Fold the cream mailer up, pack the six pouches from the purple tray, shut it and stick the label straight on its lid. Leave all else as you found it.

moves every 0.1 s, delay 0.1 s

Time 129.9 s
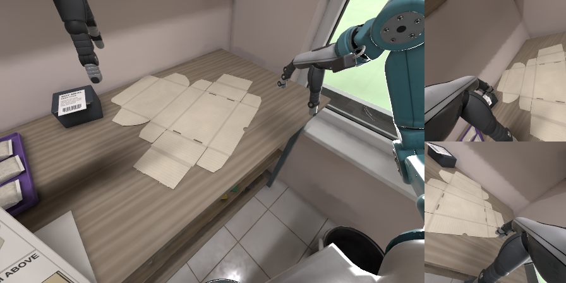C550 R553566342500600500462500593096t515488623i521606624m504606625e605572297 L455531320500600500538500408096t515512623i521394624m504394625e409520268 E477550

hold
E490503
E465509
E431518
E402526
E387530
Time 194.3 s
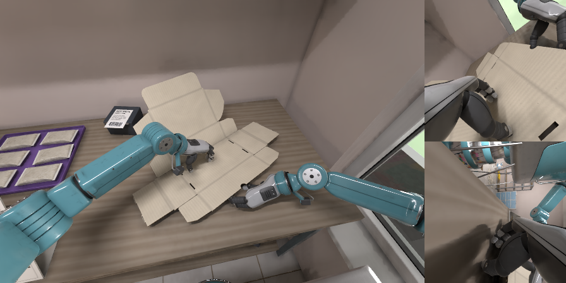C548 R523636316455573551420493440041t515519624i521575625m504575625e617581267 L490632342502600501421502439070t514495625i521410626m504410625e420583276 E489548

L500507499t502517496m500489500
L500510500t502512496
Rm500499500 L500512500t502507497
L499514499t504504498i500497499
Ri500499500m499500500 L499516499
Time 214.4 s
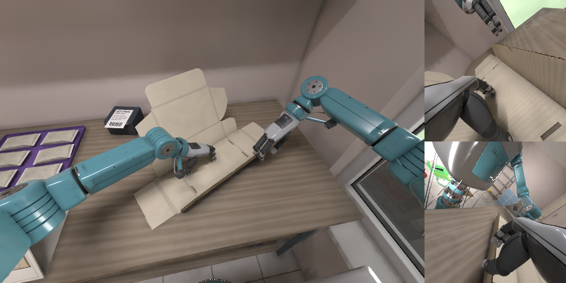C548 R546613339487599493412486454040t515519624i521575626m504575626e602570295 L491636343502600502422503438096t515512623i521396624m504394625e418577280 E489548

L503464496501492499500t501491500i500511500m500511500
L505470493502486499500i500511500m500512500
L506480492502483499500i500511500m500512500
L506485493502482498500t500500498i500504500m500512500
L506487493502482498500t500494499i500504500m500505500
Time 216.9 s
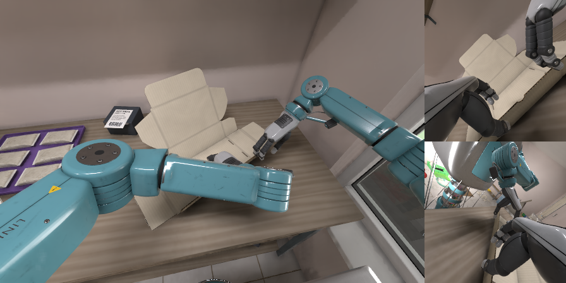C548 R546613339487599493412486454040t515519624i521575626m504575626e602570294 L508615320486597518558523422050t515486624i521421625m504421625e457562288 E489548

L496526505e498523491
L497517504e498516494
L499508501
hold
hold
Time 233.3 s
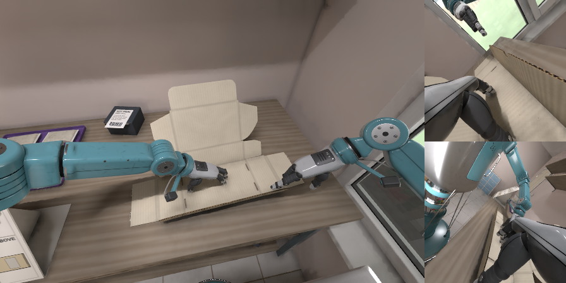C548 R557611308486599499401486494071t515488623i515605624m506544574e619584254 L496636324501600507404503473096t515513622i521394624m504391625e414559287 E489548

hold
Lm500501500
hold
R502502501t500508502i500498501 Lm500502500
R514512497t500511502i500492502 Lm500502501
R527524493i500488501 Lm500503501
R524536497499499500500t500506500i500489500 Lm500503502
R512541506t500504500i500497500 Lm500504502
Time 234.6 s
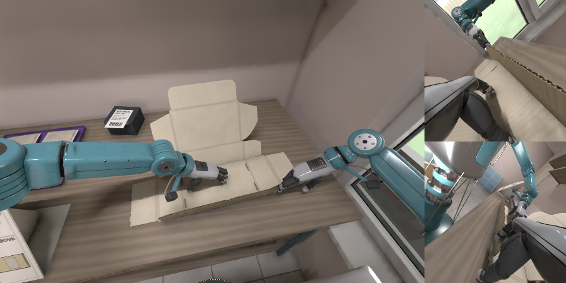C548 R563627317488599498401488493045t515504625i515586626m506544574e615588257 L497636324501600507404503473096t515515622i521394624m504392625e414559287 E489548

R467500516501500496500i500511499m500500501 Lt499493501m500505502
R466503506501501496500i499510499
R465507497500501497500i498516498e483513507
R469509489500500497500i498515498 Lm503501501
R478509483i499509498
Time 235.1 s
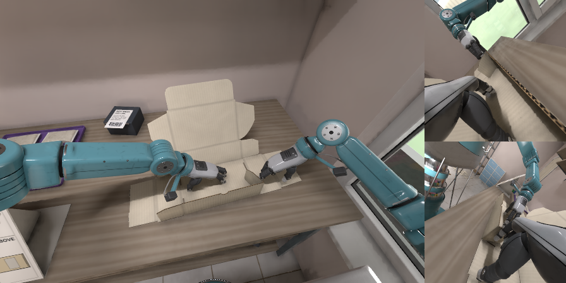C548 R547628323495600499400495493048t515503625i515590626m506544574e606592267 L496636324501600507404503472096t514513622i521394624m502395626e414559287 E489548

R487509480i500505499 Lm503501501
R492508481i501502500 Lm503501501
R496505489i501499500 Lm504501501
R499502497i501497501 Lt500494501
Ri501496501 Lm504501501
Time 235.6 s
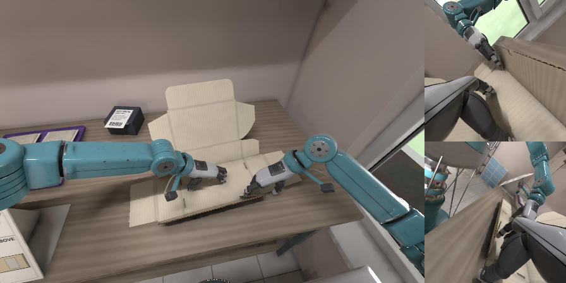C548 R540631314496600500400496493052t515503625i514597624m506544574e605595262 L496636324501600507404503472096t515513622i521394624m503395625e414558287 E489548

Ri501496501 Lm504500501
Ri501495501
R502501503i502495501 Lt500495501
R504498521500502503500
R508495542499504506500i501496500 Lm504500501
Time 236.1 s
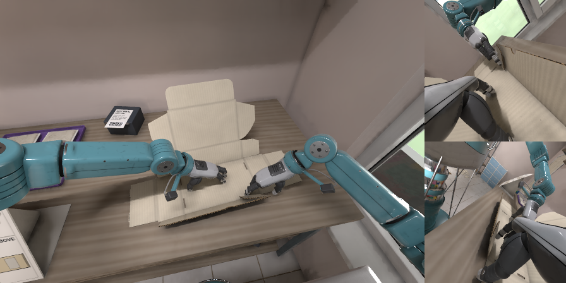C548 R540631314496600500400496493050t515503625i515593625m506544574e605595262 L496636324501600507404503472096t515513622i521394624m504394625e414558287 E489548

R518493549499507508500
R530493545500509508500i499500500
R539494540501510506500i499502500
R543496536501510503500
R543499535500509501500 Lm504499501
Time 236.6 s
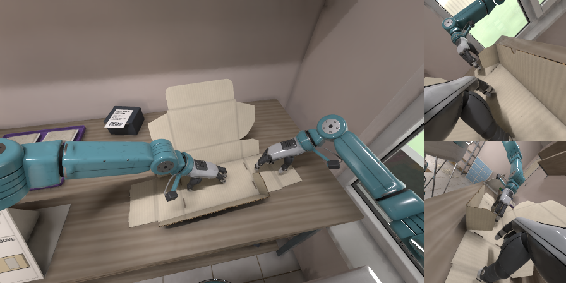C548 R552628336483599501402483506049t515503625i515590626m506544574e604592271 L496636324501600507404503472096t515513622i521394624m504394625e414558287 E489548

R540501536500508500500
R521506542500506499500
R499512547500504499500
R481514543
R474512532501501500500 Lm503499500
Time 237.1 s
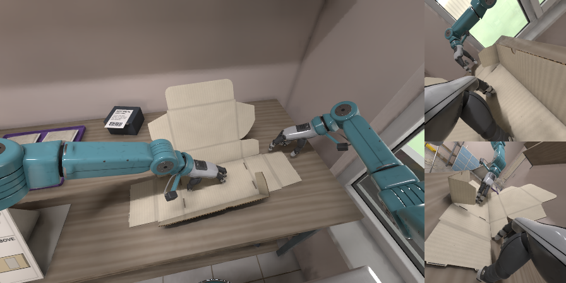C548 R566630357482598502403482519049t515503625i515591625m506544574e598586285 L496636324501600507404503471096t515513622i521394624m504394626e414558287 E489548

R476506511502501504500 Lm503498500
R483499489503501508500
R493493474502504508500
R495489466501507505500
R489486467499510498500i502507499 Lt499494501
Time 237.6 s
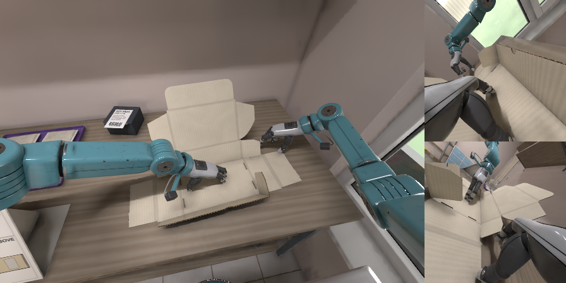C548 R557630360474596506406473522046t515503625i514586626m506544574e594590285 L496636324501600507404503472096t515513622i521394624m505394625e414558287 E489548

R483484471497512492500i502506499 Lm502498501
R476485475495513489500
R471488479495512489500e502503492
R468496483496508490500 Lm502499501
R467505486496504492500
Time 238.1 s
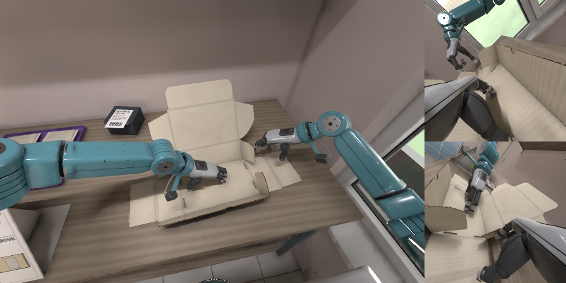C548 R548623345488599506411487543050t515503625i516592625m506544574e602594271 L496636324501600507404503472096t515512622i521394624m504393625e414558287 E489548

R470512492496502495500
R473516499i500500501
R478518505i500499501 Lt500495501
R483516509
R490511507
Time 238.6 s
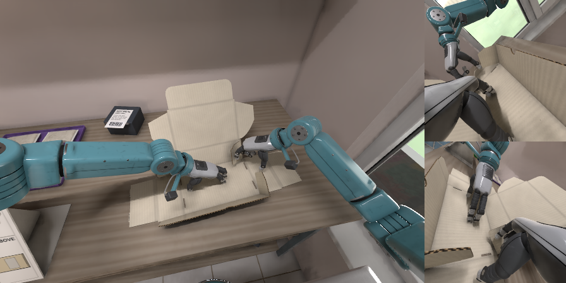C548 R533628342496600501412496547050t515503625i516592626m506544574e594598274 L496636324501600507404503472096t515512622i521394624m504393625e414558287 E489548

Ri499500500
hold
R502500500500499500500
R513496486501495501500i499500499
R525491471501489502500 Lt501495501
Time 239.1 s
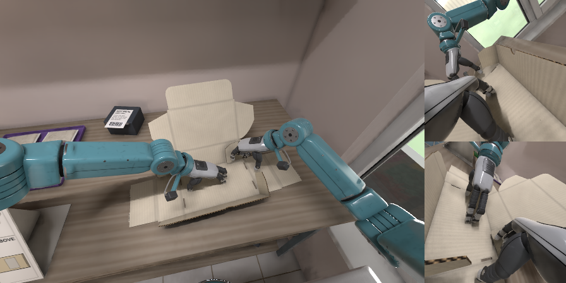C548 R530631343496600501412496547049t515503625i515591626m506544574e592599275 L496636324501600507404503472096t515512622i521394624m504393625e414558287 E489548

R530484473501485504500 Lm502500501
R530476485501483505500i500501500
R529473496500482504500i501500500
R531473503500482503500
R536479512500482502500
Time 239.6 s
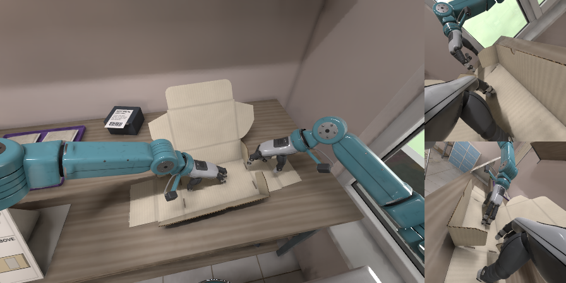C548 R544621332490599503403489522049t515503625i515591625m506544574e607591269 L496636324501600507404503472096t515512622i521394624m504393625e414558287 E489548

R542488519499483500500
R544503521499486498500
R542517520500489498500
R538529518500492498500
R532536514500495497500
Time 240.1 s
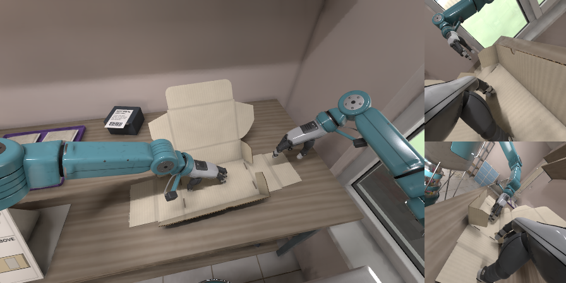C548 R563617339489599500401489496049t515503625i515590625m506544574e609583278 L496636324501600507404503472096t515512622i521394624m504393625e414558287 E489548

R519527508
R507512504
hold
R500501501
hold
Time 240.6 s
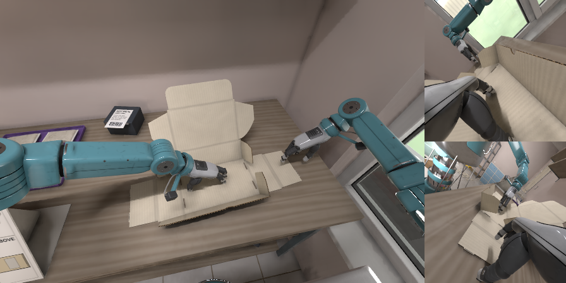C548 R575628344491600499401491489049t515503625i515590625m506544574e606583281 L496636324501600507404503472096t515512622i521394624m504393625e414558287 E489548

hold
hold
hold
Lt501495501m502500500
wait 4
Lm502500501
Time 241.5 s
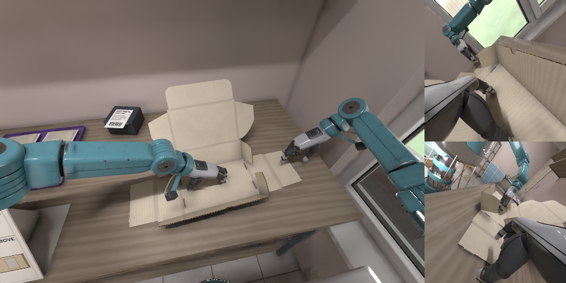C548 R574628344492600499401491490049t515503625i515590625m506544574e606583281 L496636324500600507404502472096t515512622i521394624m504393625e414558287 E489548

hold
hold
Lm502500502
hold
hold
hold
Lt502495501m501500501
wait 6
Lm502500500
hold
hold
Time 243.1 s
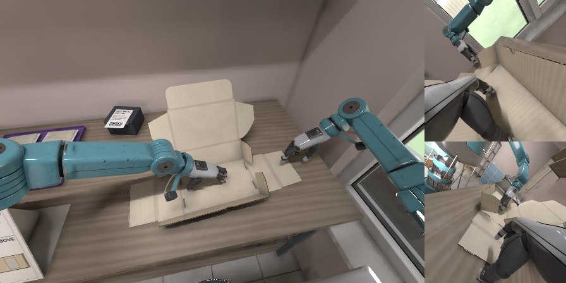C548 R574628344492600499401491490049t515503625i515590625m506544574e606583281 L496636324501600507404503472096t515512622i521394624m504394625e414558287 E489548

hold
hold
Lm502501501
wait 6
Lm502501502
hold
hold
hold
hold
hold
Lm503501501
hold
hold
hold
hold
Lm502501500
hold
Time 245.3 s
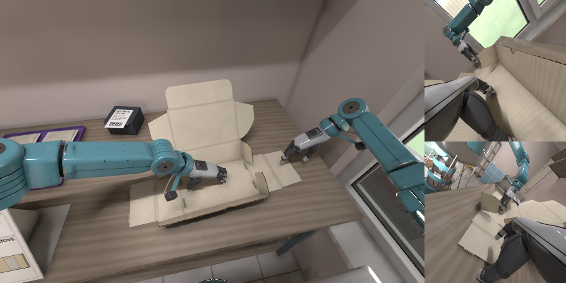C548 R574628344492600499401491490049t515503625i515590625m506544574e606583281 L496636324501600507404503472096t515513622i521394624m504394626e414558287 E489548

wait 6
Lm502501502
hold
Lm501501502
hold
hold
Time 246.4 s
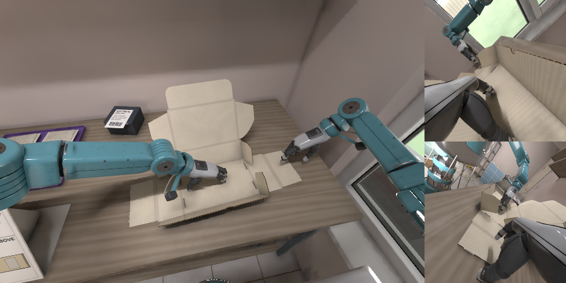C548 R574628344492600499401491490049t515503625i515590625m506544574e606583281 L496636324501600507404503472096t515513622i521394624m504394626e414558287 E489548

hold
hold
Lm502501501
hold
hold
hold
Lm502501500
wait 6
R499505502t500500499i500496494 Lm502501502
R498510503t500504495i500490486
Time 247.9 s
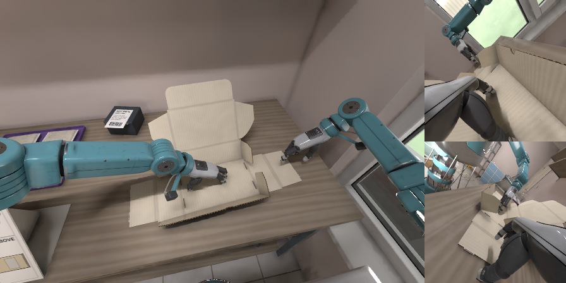C548 R574628344492600499401491490049t515503625i515590625m506544574e606583281 L496636324500600507404502472096t515513622i521394624m504393625e414558287 E489548

R497512503t500509488i500489484
R497512502500499500500t501511484i501490489
R497512503t501509486i501497495
R497512503t501507493i501497499
R497512503t500503497i501497499
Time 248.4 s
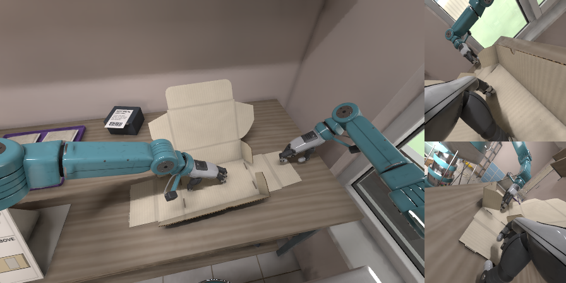C548 R573633345491600499401491489029t516515609i516575608m506544574e604584282 L496636324501600507404503472096t515513622i521394624m504394625e414558287 E489548

R497511502t500503499i500499500
R498510501t500505499i500496499m500500499 Lm502501501
R499509501t500501500i500499500m499500500
R499509501t500502499i500496499m500500499
R498508501t500507498i501492497m500500497
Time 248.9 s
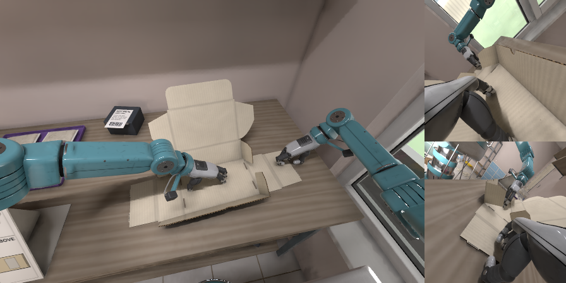C548 R572639345491600499401491489021t517521606i517572607m506544574e602586283 L496636324501600507404503472096t515513622i521394624m504394625e414558287 E489548

R497505500t500499500i500499500m500500501
R495502499t500498501i499504501
R494501499m500500502
R494502499499500500500t500498501i499504501
Rt501499501i500501501
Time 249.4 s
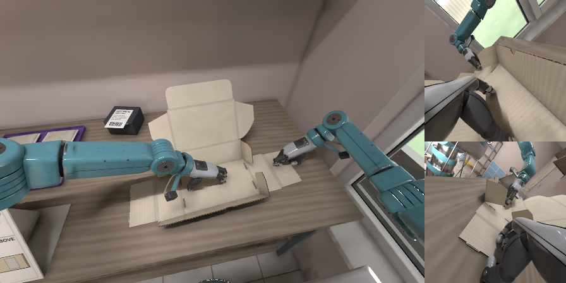C548 R570640345492600499401492489022t516521606i517572607m506543574e601587283 L496636324501600507404503472096t515513622i521394624m504394625e414558287 E489548

Lm502501500
Rt501501500
R497502499
R497499499t502502500 Lm502501501
R497495499
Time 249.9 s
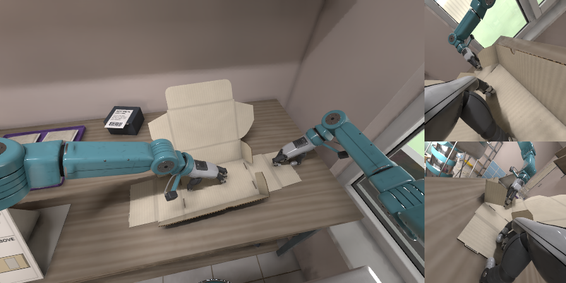C548 R569640345492600499401492489024t516519607i517573608m506544574e601587283 L496636324500600507404502472096t515513622i521394624m504394625e414558287 E489548

R496491499t502503499
R494488499t502504498 Lt501495501
R492485499t503505498 Lm502501502
R489483498499500502500
R486482497499500503500t503507497
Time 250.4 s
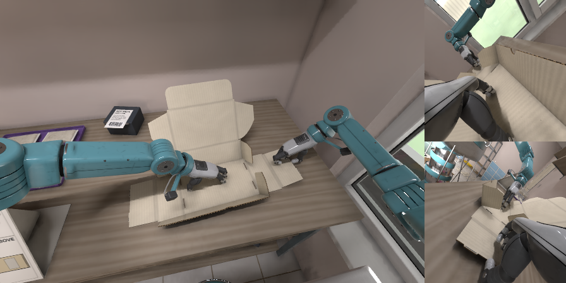C548 R568634345492600499401492489025t516518608i517573608m506544574e602586282 L496636324501600507404503472096t515513622i521394624m504394625e414558287 E489548

R483482496499500504500
R479484494499500505500t502508497
R476488493499499506500t502508498
R474493493499499505500t502507498
R473498493498500503500
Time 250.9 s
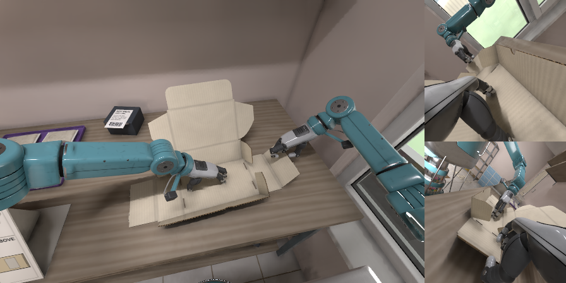C548 R561624343486599499402486489022t517521605i517573608m506544574e603586282 L496636324501600507404503472096t515513622i521394624m504394625e414559287 E489548

R473501493498500502500t501503500 Lt502495501m502500501
R476502494t501500502
R485502496t500498503
R496500500t500497503
R512489505500500499500t500496503
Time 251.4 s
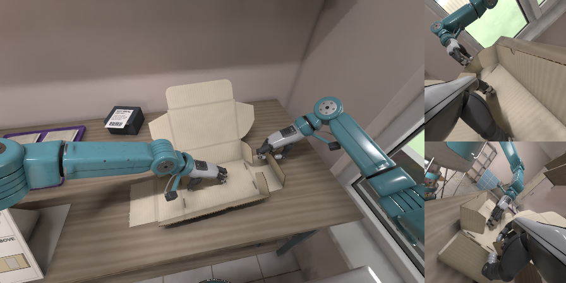C548 R549621340484599498402483488017t518526604i517573608m506544574e600588281 L496636324501600507404503472096t515513622i521394624m504394625e414558287 E489548

R526477510500500498500t499496502
R536475514500500496500t499497501
R539481515501500495500t499498500
R526490510
hold
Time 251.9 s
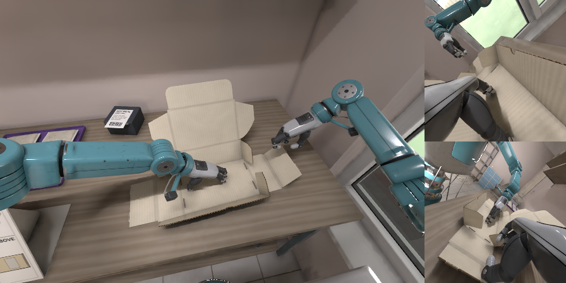C548 R563612344489599499401489488021t517522607i517573608m506544574e605581285 L496636324501600507404503472096t515513622i521394624m504394625e414558287 E489548

hold
R500501501
hold
Lm501500500
hold
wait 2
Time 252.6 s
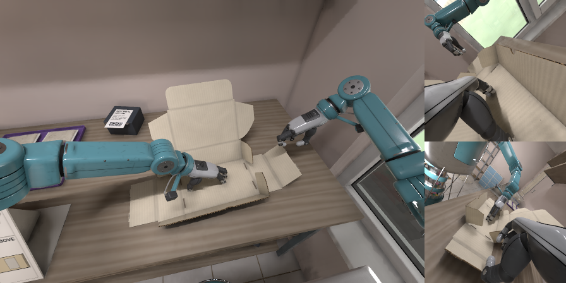C548 R565611345490599499401490488022t517521607i517573608m506544574e605580285 L496636324501600507404502472096t515513622i521394624m504393625e414558287 E489548

hold
hold
Lt502495501m502501501
hold
hold
Lm502501502
hold
hold
hold
hold
hold
hold
Lm501501501
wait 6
Lm502501500
hold
Lt503495501
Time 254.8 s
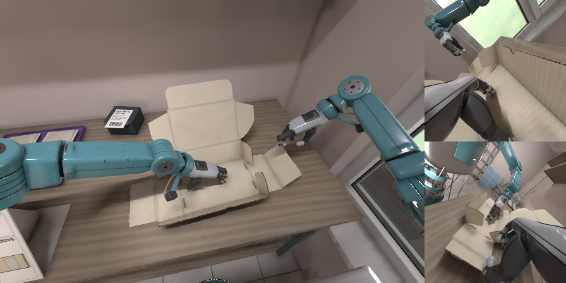C548 R565611345490599499401490488022t517521607i517573608m506544574e605580285 L496636324501600507404503473096t515513622i521394624m504394625e414558287 E489548

hold
hold
hold
hold
Lm501501502
hold
hold
hold
hold
hold
hold
hold
hold
hold
hold
Lm502502501
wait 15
Lt503495501
hold
hold
hold
Lt504496501
hold
hold
hold
hold
Lt504495501m501501501
hold
hold
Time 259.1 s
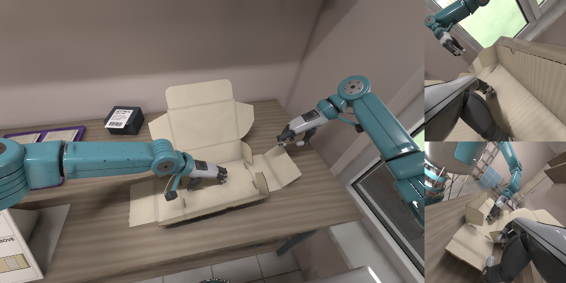C548 R565611345490599499401490488022t517521607i517573608m506544574e605580285 L496636324501600507404503473096t516513622i521394624m504394625e414558287 E489548

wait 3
Ri500501501
Rt501496507i499506509m500501509
Rt501485515i501519516m499512532
Rt501474516i502524514m498533546
Rt498472509i504523506m498554538
Ri502513501m499547519
Ri503506500m500529504
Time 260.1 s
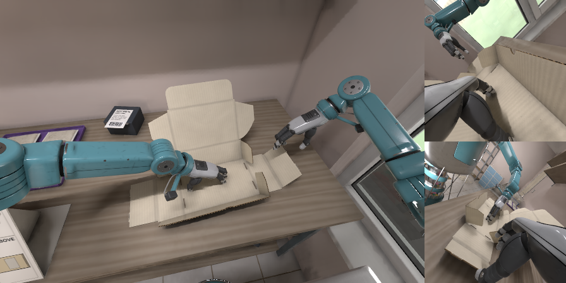C548 R565611345490599499401490488075t517497624i518600625m504574621e605580285 L496636324501600507404503473096t516513622i521394624m504394625e414558287 E489548

Rt499497499m500514500
hold
hold
Ri500501500
hold
hold
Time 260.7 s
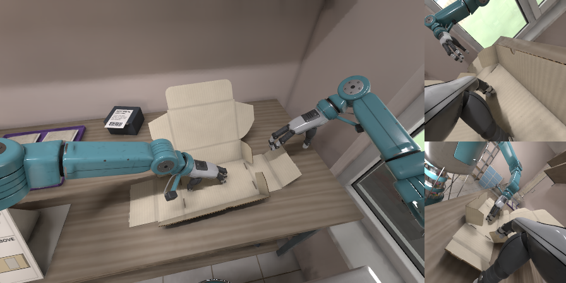C548 R565611345490599499401490488096t515488623i521606624m504606626e605580285 L496636324501600507404503473096t516513622i521394624m504394625e414558287 E489548

hold
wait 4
R481496494501498498500 Lt501487504i500506501m500504500
R461492486502496496500 L500509496t500485503i500512501m500509500
R452491482503495496500 L499493496t500486503i500513501m500513500
R453492483503495497500 L498474497t501487502i501506500m501514501
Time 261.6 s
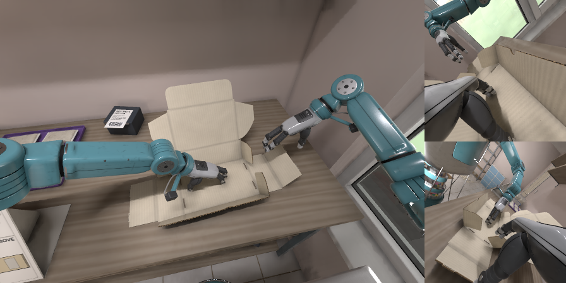C548 R557609342493600500401493485096t515488623i521605624m504606626e604582285 L496636324501600507404502473096t514512622i521400625m503394625e414558287 E489548

R453494483503495498500 L496458496500499498500t500493500i500504500m500505500
R452498483502496498500 L490457490499498498500t500494500i500504500m500502500e477472494
R452503485 L482463483499497496500t501478500i500516500m500507500e470476488
R454509487 L476470476498496495500t500495500i500504500m500503500
R459516488 L474477470498495495500t500505500i500496500m500501500
